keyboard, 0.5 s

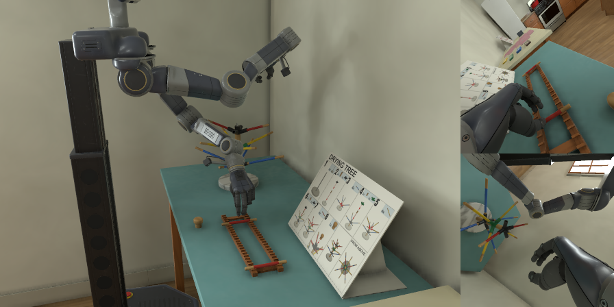R 128 236 1633, 19 58 79, -98 18 10, 18, tips 15 30 125, 24 64 125, 7 63 126, -10 40 66, -21 39 59. L 15 653 1308, 4 99 -12, -26 12 96, 18, tips 15 -31 125, 24 -63 126, 6 -63 125, -10 -40 66, -22 -39 59. Base. Camera 718, -1 32 95, 100 3 0

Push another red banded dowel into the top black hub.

R> x1 L> f34
